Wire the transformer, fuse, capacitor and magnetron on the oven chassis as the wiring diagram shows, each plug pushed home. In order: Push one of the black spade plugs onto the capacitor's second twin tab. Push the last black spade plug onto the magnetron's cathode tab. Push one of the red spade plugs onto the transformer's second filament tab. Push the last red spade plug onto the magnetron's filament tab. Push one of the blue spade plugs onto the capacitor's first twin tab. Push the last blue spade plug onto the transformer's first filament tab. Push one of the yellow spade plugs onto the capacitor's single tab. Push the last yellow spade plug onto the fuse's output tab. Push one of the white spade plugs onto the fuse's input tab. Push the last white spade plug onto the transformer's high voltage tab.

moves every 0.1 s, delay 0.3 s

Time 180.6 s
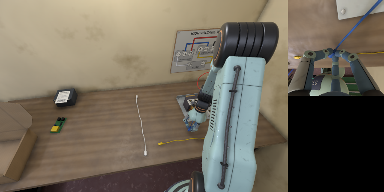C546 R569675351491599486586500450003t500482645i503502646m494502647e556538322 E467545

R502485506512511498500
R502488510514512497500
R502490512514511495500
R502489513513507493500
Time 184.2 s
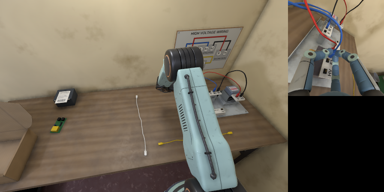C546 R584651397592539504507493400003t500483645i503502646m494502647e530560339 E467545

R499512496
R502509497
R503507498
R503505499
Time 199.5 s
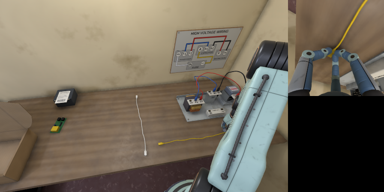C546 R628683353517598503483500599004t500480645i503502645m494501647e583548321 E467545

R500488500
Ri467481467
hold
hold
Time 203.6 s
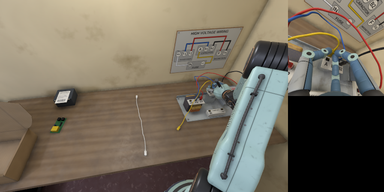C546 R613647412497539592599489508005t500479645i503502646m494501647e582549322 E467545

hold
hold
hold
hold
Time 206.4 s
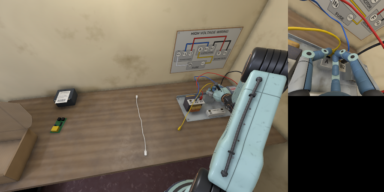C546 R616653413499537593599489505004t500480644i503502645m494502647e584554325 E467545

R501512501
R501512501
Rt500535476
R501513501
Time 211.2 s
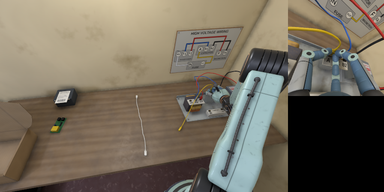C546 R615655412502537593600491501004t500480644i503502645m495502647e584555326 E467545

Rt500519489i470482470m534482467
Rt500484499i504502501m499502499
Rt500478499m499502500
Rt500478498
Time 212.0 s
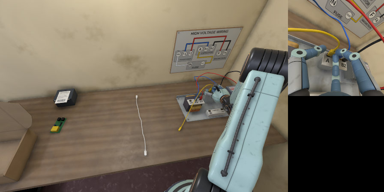C546 R615654412502536593600491501024t500458643i507504647m493504647e584555326 E467545

Rt500503501
Ri499500500
Rt500500501
hold
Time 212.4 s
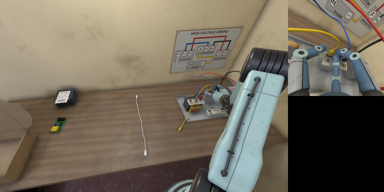C546 R615655412502537593600491501019t500465646i508504647m493504647e584555326 E467545

hold
R501494489
R502487478498501502500
R500484472496502508500
R497485471494502513500
R493490475492501515500
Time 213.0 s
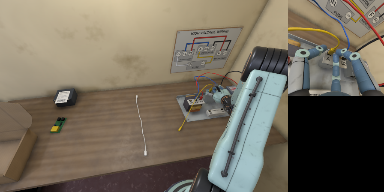C546 R616652407502538593600492501019t500465647i508504647m493504647e584551323 E467545

R489497480491501516500
R486501484490500516500
R484504486490499515500
R482504486489500514500
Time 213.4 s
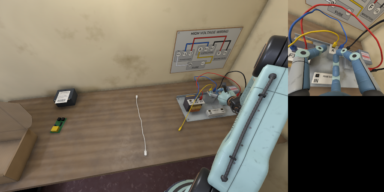C546 R613648396495547588599513498019t500465647i508504647m493504647e582542315 E467545

R481504486488500513500
R481504485487500513500
R481505485486501512500
R480504485485502511500
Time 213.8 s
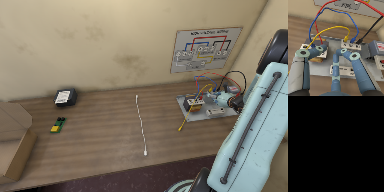C546 R606649390485557581595531495019t500465647i508504647m493504647e580539313 E467545

R479504485485502510500
R479504484485502508500
R478504483484503506500
R477504483483503505500
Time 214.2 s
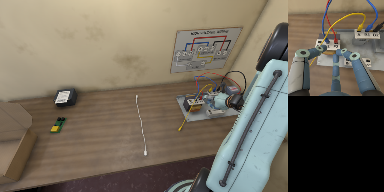C546 R595652382475571566587547483019t500465647i508504647m493504647e575534310 E467545

R476505483483503504500
R475505483483504502500
R474505482482504501500
R473506481482504499500
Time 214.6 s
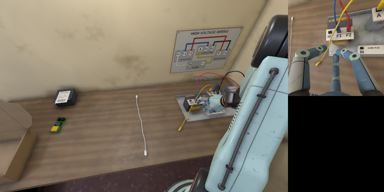C546 R585654374471583548582547468019t500465647i508504647m493504647e569530309 E467545

R472507480483505497500
R470508478484505494500
R468510477484504492500
R468515478485504491500
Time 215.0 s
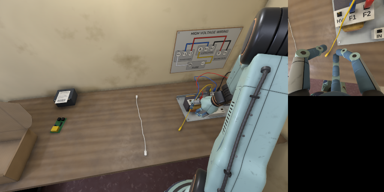C546 R573657365476593526580535451019t500465647i508504647m493504647e560527308 E467545

R470521480487504490500
R480526487489504491500
R490527495492504493500
R497524499495503496500
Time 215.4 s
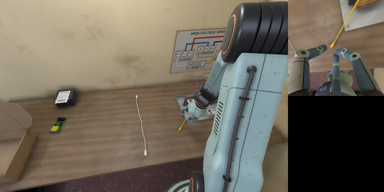C546 R560664355490599506580512442019t500465647i508504647m493504647e549527310 E467545

R501518501497502499500
R501510501498501500500
hold
R500500500
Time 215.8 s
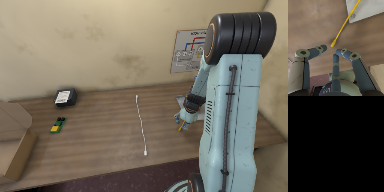C546 R558674353497600498578501438019t500465647i508504647m493504647e547533318 E467545

hold
R501502500
R501509501498500502500
R502516502496501503500
R503519503
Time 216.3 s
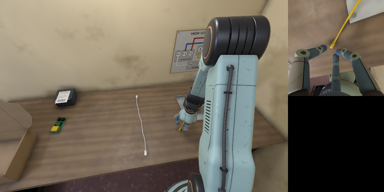C546 R558675353497600497578500438019t500465647i508504647m493504647e547534320 E467545

R502518502499500501500
R501513501
R501508500
R500504500
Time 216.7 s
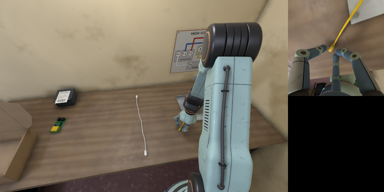C546 R559682354494600493578500437019t500465647i508504647m493504647e550541326 E467545

hold
hold
Rt500505500i496498500m504498500
hold
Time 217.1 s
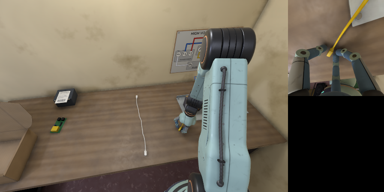C546 R559685354494600493578500437019t500465647i507504647m493504647e550542327 E467545

Rt500506500i497498500
Rt500506500
Rt500506500
Rt500506500
Rt500506500
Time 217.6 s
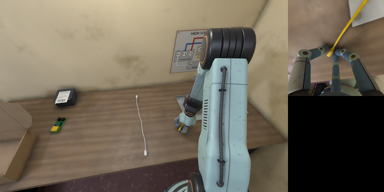C546 R559685354494600493578500437014t500470647i506503647m493503648e550542327 E467545

Rt500506500
Rt500506500
R500501500t500508497i488494493m513493492
R500498500t500523487i470483474m531483473
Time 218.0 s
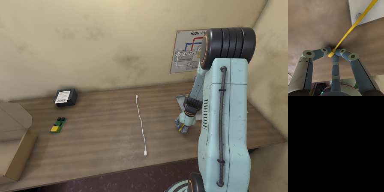C546 R559685354494600493578500437009t500477647i506503647m493503648e550542327 E467545

R500494500t500535475i459477452m542476451
R500488500t500537471i457476445m544476444
R500484499m544476444
R500481499t500535473
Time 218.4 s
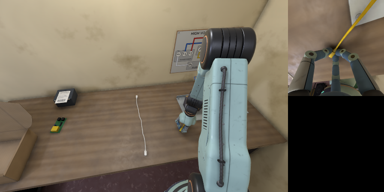C546 R559684354494600493578500437003t500482646i505502647m495502647e550541326 E467545

R500482500
R500489501t500534474
R500496501
hold
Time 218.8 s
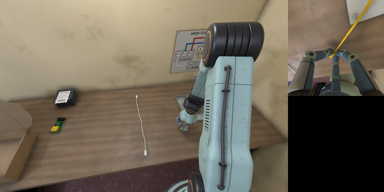C546 R559677354494600493578500437002t500484645i504503646m495503647e549536321 E467545

hold
R504500499500496498500
R509500499501492495500
R511500499501488494500
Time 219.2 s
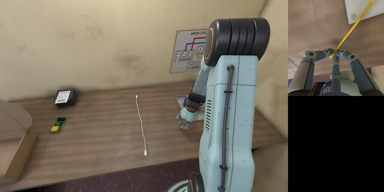C546 R559675354494600493578500437002t500484645i504503646m495503647e549535320 E467545

R512500499501486493500
R512501498502484492500
R513501498502484493500
R513500499502484494500
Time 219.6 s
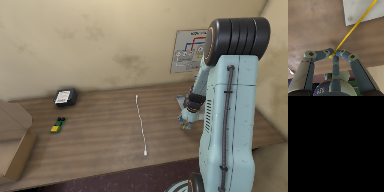C546 R563675354502600494586495448002t500484645i504503646m495503647e548535320 E467545

R515500498502484494500
R521500497504485494500
R528500497506488495500
R532501496509497497500
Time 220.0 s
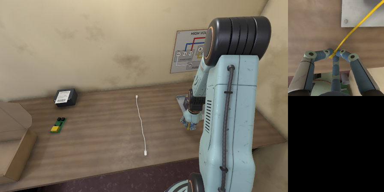C546 R570675353513599499595488471002t500484645i504503646m495503647e549534319 E467545

R534501496511507500500
R535500496512511502500
R534500496512512501500
R535500496512512501500
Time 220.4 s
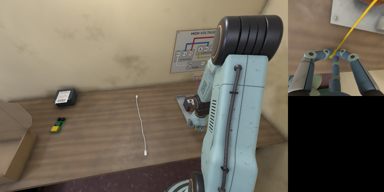C546 R582676352518598511597485479002t500484645i504503646m495502647e556534317 E467545

R537499496512510500500
R538500496512502500500
R537501496510493499500
R531502496508487499500
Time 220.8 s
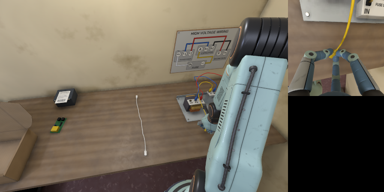C546 R597676351519595526591493460002t500484645i504503646m495503647e567534315 E467545

R525501497506484499500
R522502497505483499500
R522503497505483499500
R522503498505484500500
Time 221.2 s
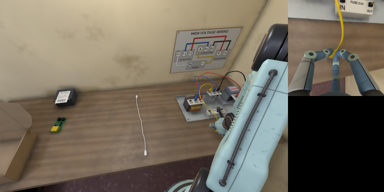C546 R611677350515590541596498471002t500484645i504503646m495502647e580537311 E467545

R520504498504484500500
R516505497503486500500
R512507498503488501500
R507510499501492501500
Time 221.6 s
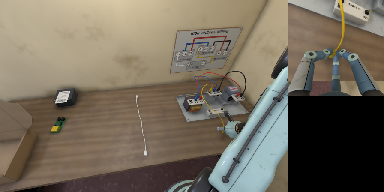C546 R620677349505587549600498492002t500484645i504503646m495502647e589541308 E467545

R503512500500495501500
R501508500
R501503500500499500500
hold
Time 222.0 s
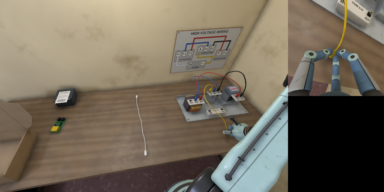C546 R625681348495585552599500511002t500484645i504503646m495502647e599547306 E467545

hold
Rt500525483i463478459m539478457
Rt500493498i493496495m509495493
Rt500482497i503502500m498502500
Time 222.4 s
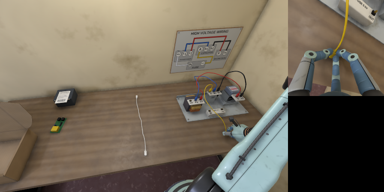C546 R625683348493585552599500513002t500484645i504503646m495502647e600548307 E467545

Rt500483496i502503500
Rt500479497
Rt500493503
Rt500501505
Rt500506505
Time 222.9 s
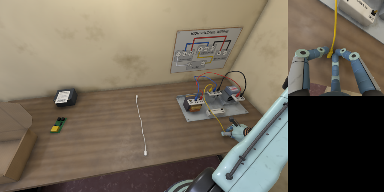C546 R625683349493585552599500513018t500466641i507504647m493503647e600548307 E467545

hold
hold
hold
hold
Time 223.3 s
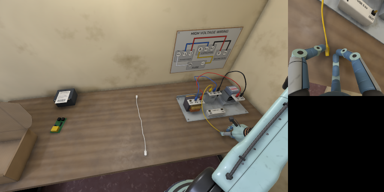C546 R625683349493585552599500513020t500463646i507504647m493504647e600548307 E467545

hold
R500494498
R500489496499500500500
R499486496496500500500
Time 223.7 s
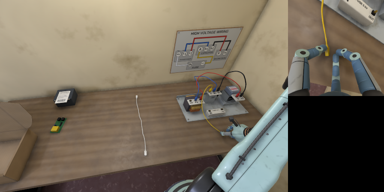C546 R625683349493585552599500513019t500464647i507504647m493504647e600548307 E467545

R497484497493500499500
R496483497491500499500
R497485497491500499500
R499491498495500499500
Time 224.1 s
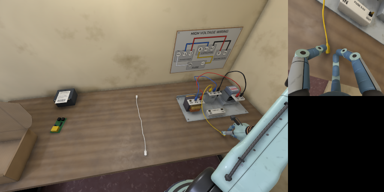C546 R625677347494588547599500513019t500464647i507504647m493504647e595542305 E467545

hold
R500500500499500500500
hold
hold
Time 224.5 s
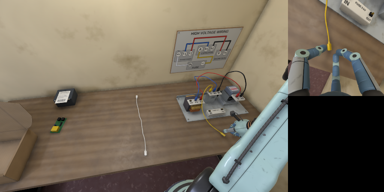C546 R624673346495591540599499513019t500464647i507504647m493504647e590538304 E467545

hold
hold
hold
hold
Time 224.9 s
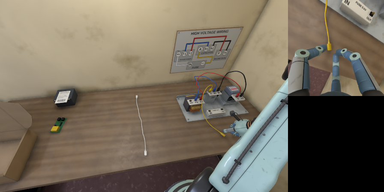C546 R624673346495592540599500513019t500464647i507504647m493504647e590538304 E467545

hold
hold
hold
hold
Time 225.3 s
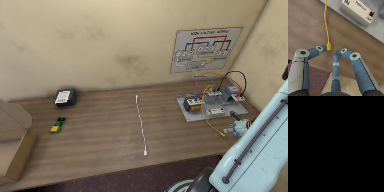C546 R624673346495592540599500513019t500464647i507504647m493504647e590538304 E467545

hold
hold
hold
hold
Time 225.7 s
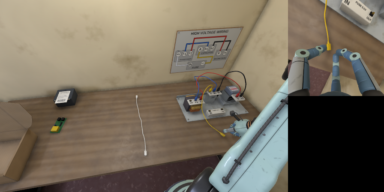C546 R624673346495592540599500513019t500464647i507504647m493504647e590538304 E467545

hold
hold
hold
hold
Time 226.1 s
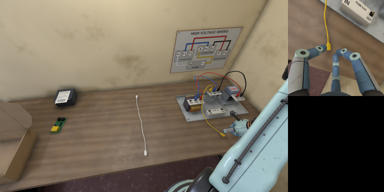C546 R624673346495592540599500513019t500464647i507504647m493504647e590538304 E467545

hold
hold
hold
hold
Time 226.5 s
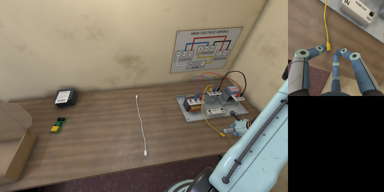C546 R624673346495592540599500513019t500464647i507504647m493504647e590538304 E467545

hold
hold
hold
hold
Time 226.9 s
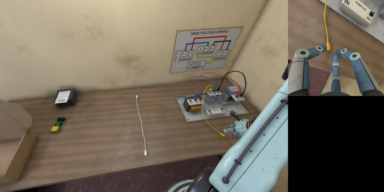C546 R624673346495592540599500513019t500464647i507504647m493504647e590538304 E467545

hold
hold
hold
hold
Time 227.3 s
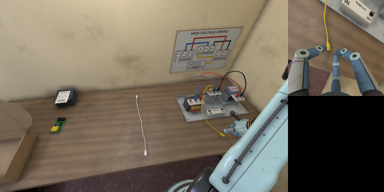C546 R624673346495592540599500513019t500464647i507504647m493504647e590538304 E467545

hold
hold
hold
hold
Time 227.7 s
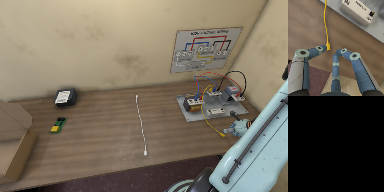C546 R624673346495592540599500513019t500464647i507504647m493504647e590538304 E467545

hold
hold
hold
R499499501501503496500
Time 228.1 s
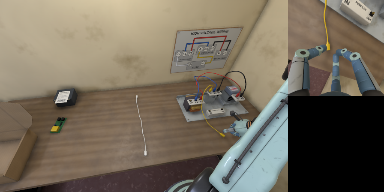C546 R624673346495592540599500513019t500464647i507504647m493504647e590538304 E467545

R497497503501506492500
R496495504498507488500
R495494504496506486500
R495495503493500487500
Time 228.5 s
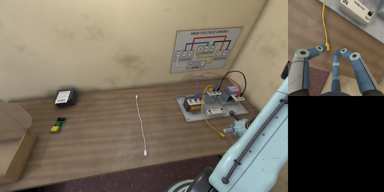C546 R624672346502591541599494508019t500464647i507504647m493504647e587537305 E467545

R496496502491493488500
R498497503491489489500
R498498503492486491500
R498497503491485492500
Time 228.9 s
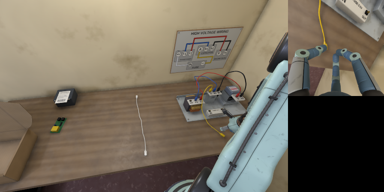C546 R622670347521592532596475510019t500464647i507504647m493504647e578533307 E467545

R498497502491486492500
R498498502491486493500
R498499502491485493500
R498498502491485493500
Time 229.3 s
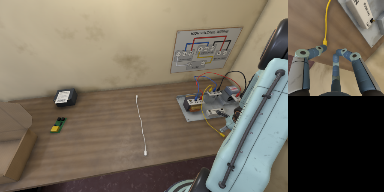C546 R622669348526593525588466534019t500464647i507504647m493504647e574533309 E467545

R498498502491486493500
R498499502490486494500
R498499503490486494500
R498499503490486494500
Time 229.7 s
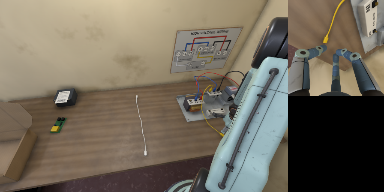C546 R621668349532593518573464557019t500464647i507504647m493504647e571533311 E467545

R498500503489487494500
R498503503487490496500
R498505503486495498500
R499506502489504502500
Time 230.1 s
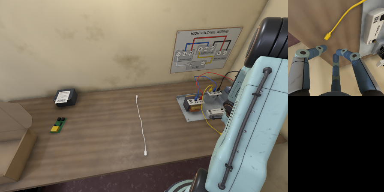C546 R620668350537592511556468577019t500464647i507504647m493504647e568533313 E467545

R501507501492511506500
R501507501494514509500
R501506501497514511500
R501506501499512510500
